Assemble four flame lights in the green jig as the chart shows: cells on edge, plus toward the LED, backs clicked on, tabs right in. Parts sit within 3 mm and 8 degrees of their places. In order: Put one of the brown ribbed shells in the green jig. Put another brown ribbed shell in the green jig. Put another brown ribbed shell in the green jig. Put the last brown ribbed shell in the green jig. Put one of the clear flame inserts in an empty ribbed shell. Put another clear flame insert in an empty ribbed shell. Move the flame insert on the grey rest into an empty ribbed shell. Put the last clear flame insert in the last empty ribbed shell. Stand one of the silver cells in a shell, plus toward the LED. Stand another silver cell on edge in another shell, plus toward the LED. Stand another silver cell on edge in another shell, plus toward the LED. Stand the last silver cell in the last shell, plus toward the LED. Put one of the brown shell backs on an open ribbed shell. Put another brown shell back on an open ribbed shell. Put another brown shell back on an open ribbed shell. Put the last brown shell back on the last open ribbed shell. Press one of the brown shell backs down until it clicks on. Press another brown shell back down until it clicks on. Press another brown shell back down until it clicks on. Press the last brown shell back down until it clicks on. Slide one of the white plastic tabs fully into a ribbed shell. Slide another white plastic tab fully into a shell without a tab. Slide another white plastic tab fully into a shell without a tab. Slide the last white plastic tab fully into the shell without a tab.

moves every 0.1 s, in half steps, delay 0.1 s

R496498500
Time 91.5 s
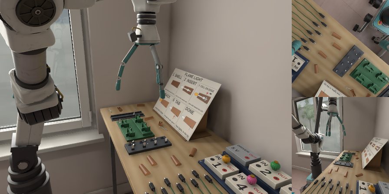C519 R495545412500600500449500586175t500404700i583548700m417548700e445483338

hold
R498500502
Re506494498
Re506488496
Re504482496
Re506480494
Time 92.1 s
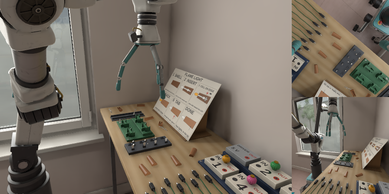C519 R496545412500600500449500586175t500404700i583548700m417548700e445482338

Re506476494
Re506472494
Re506468494
Re506466494
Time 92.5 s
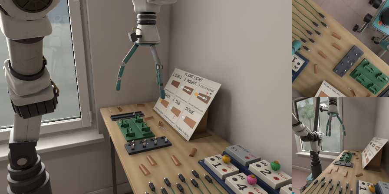C519 R495545412500600500449500586175t500404700i583548700m417548700e445477338

Re508462494
R496500500e508460494
Re508458494
Re510458496
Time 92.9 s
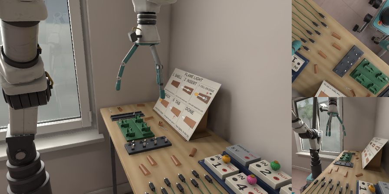C519 R495545412500600500449500586175t500404700i583548700m417548700e445470338

Re512458497
Re512458497
Re512458499
Re512460499
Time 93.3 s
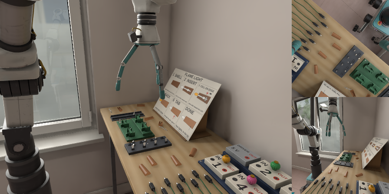C519 R495545412500600500449500586175t500404700i583548700m417548700e447461338

Re512462499
Re512464499
Re512464499
Re514464499
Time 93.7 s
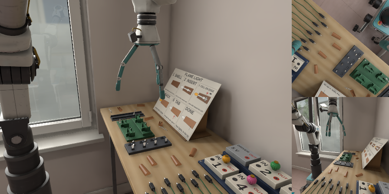C519 R495545412500600500449500586175t500404700i583548700m417548700e448453338

R496496502e514464499
Re516464501
Re514468501
Re512474499
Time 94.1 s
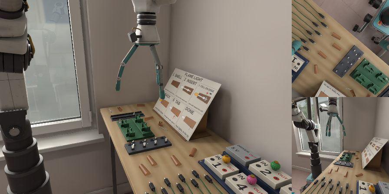C519 R495545412500600500449500586175t500404700i583548700m417548700e451446339

R498496500e510482498
Re508486496
hold
R496494502e504492496
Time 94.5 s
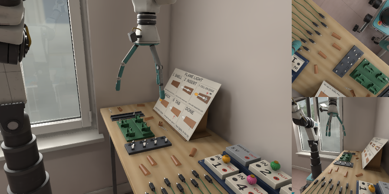C519 R495545412500600500449500586175t500404700i583548700m417548700e452441340

hold
R496496502
hold
hold
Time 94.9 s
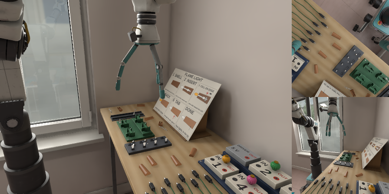C519 R495545412500600500449500586175t500404700i583548700m417548700e453440340

hold
hold
B506506493
B516516481
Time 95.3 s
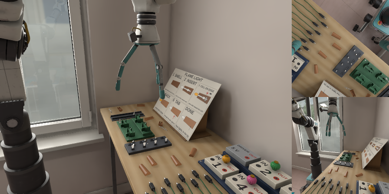C519 R495545412500600500449500586175t500404700i583548700m417548700e453440340

B527528468
B533535460
B535537458
B532532462
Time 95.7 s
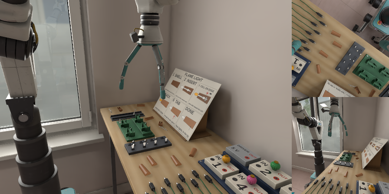C519 R498545415500600500458500591175t500404700i583548700m417548700e449439348

B524523472
R503500488 B512511485
hold
hold
